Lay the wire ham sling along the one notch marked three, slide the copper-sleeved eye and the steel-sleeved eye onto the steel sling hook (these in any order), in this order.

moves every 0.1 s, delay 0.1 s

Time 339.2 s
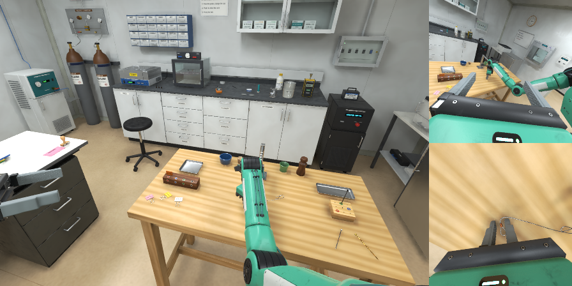C530 R541675416502600498579500561020e536639326 L424568334584511553554481418110e364616231

hold
hold
L502499501
hold
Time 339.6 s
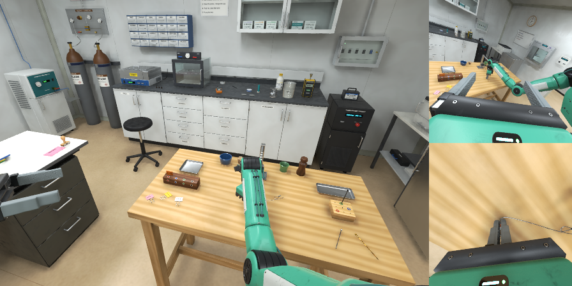C530 R541675415502600498579500561004e536639326 L424568335584511553554481418110e364616231

hold
R502493500
R502480500
R500469501504501499500
R497466500509502498500
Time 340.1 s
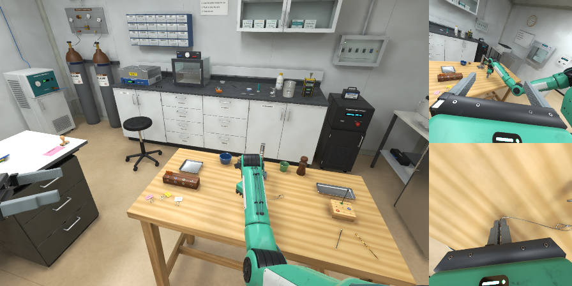C530 R541670415502600498579499561004e536638325 L424568334584511553554481418110e363616230

R493466500513503497500
R492467502516503497500
R491469503518503496500
R492468504519503496500
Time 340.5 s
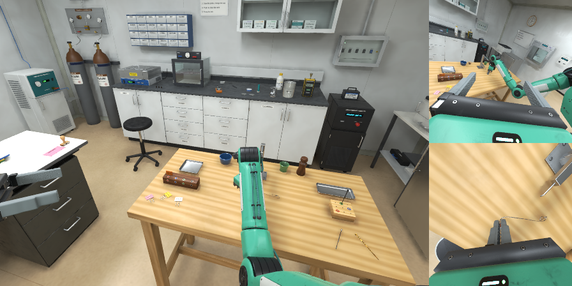C530 R538654416508597522581481555004e532641320 L424568334584511553554481418110e363616230

R492468504518503496500
R492468506518503496500e491504490
R493470508518504496500
R494472509519504497500
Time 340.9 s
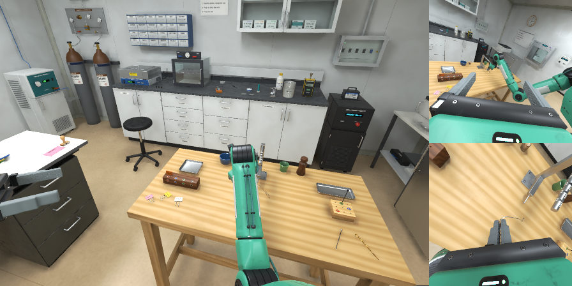C530 R535643419515589543582464545004e530643317 L424568334584511553554481418110e363616230

R495473511519503498500
R497474513519502498500
R497475514519502498500
R497476515519503498500
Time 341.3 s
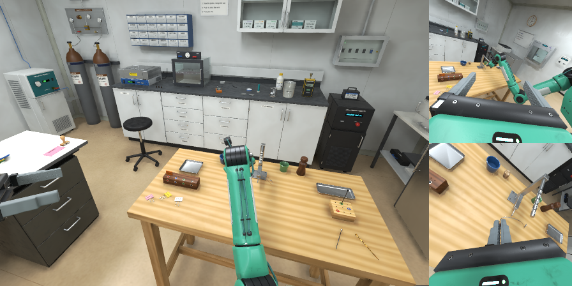C530 R533631424521573565582451529004e529645313 L424568334584511553554481418110e363616230

R496475515519503498500
R497476513518502498500
R498485508511501498500
R501494502
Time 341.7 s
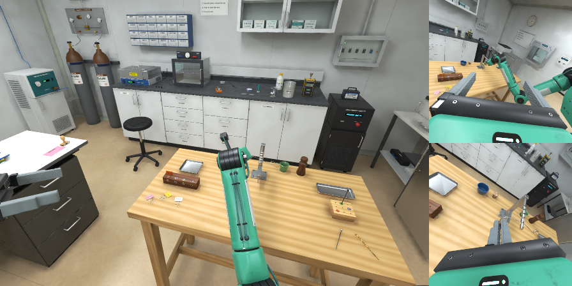C530 R531622430526553580581442512004e530647312 L424568334584511553554481418110e364616230

R501498500501500500500
hold
R501500499
hold
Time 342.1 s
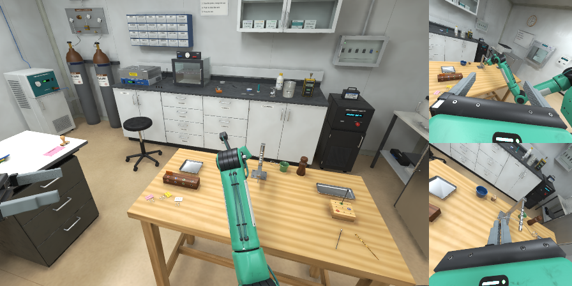C530 R531621431526552581581442511004e530647311 L424568334584511553554481418110e363616230

hold
hold
R502500499
hold
